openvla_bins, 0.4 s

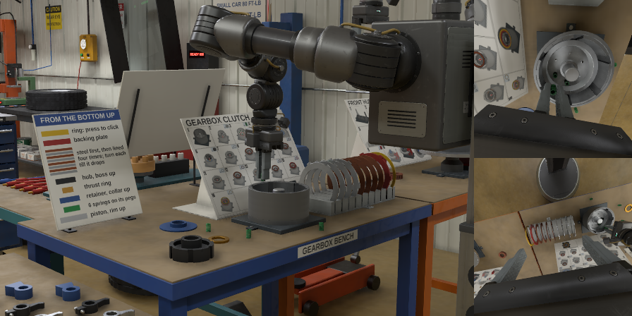R 367 -296 1844, 0 99 16, -71 11 -69, 110. L 69 44 1776, -2 99 17, 56 15 -82, 11. Camera 1268, 0 -99 -16

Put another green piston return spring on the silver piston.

128 128 128 128 128 128 255 169 128 136 125 133 127 0
